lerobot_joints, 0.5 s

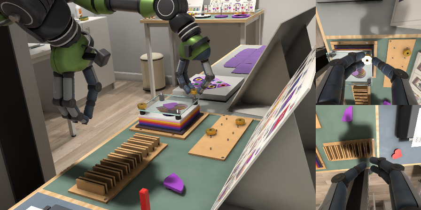R joints 5 -9 105 40 -98 91, 406 -176 172, 0 0 -100, -1 -100 0, 7, tips 0 -13 145, 12 11 146, -12 11 146. L joints 2 -9 93 7 -47 167, 457 229 92, -4 1 -100, 99 -12 -4, 15, tips 0 16 144, 12 -16 146, -12 -17 146. Torso joints 827. Base. Camera 850 -637 414, -48 80 -36, 87 49 -8
{"right_j1.pos": 4.7, "right_j2.pos": -8.7, "right_j3.pos": 105.5, "right_j4.pos": 40.4, "right_j5.pos": -97.7, "right_j6.pos": 90.9, "right_grip.pos": 5, "right_thumb_x.pos": 0.0, "right_thumb_y.pos": -12.5, "right_thumb_z.pos": 145.4, "right_index_x.pos": 11.5, "right_index_y.pos": 11.1, "right_index_z.pos": 146.2, "right_middle_x.pos": -11.5, "right_middle_y.pos": 11.2, "right_middle_z.pos": 146.3, "left_j1.pos": 2.5, "left_j2.pos": -9.0, "left_j3.pos": 92.8, "left_j4.pos": 7.3, "left_j5.pos": -46.9, "left_j6.pos": 167.4, "left_grip.pos": 12, "left_thumb_x.pos": 0.0, "left_thumb_y.pos": 15.8, "left_thumb_z.pos": 144.2, "left_index_x.pos": 11.5, "left_index_y.pos": -15.9, "left_index_z.pos": 145.7, "left_middle_x.pos": -11.5, "left_middle_y.pos": -16.6, "left_middle_z.pos": 145.8, "t1.pos": 827.1, "forward.pos": 0.0, "left.pos": 0.0, "turn_left.pos": 0.0}

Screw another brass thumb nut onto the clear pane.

{"right_j1.pos": 4.7, "right_j2.pos": -8.7, "right_j3.pos": 105.5, "right_j4.pos": 40.4, "right_j5.pos": -97.7, "right_j6.pos": 90.9, "right_grip.pos": 5, "right_thumb_x.pos": 0.0, "right_thumb_y.pos": -12.3, "right_thumb_z.pos": 145.1, "right_index_x.pos": 11.5, "right_index_y.pos": 10.3, "right_index_z.pos": 146.2, "right_middle_x.pos": -11.5, "right_middle_y.pos": 10.5, "right_middle_z.pos": 146.3, "left_j1.pos": 3.4, "left_j2.pos": -8.1, "left_j3.pos": 90.1, "left_j4.pos": 12.8, "left_j5.pos": -46.2, "left_j6.pos": 158.2, "left_grip.pos": 0, "left_thumb_x.pos": 0.0, "left_thumb_y.pos": 2.8, "left_thumb_z.pos": 139.1, "left_index_x.pos": 11.5, "left_index_y.pos": -5.1, "left_index_z.pos": 141.8, "left_middle_x.pos": -11.5, "left_middle_y.pos": -5.8, "left_middle_z.pos": 141.9, "t1.pos": 827.0, "forward.pos": 0.1, "left.pos": 0.0, "turn_left.pos": 0.0}
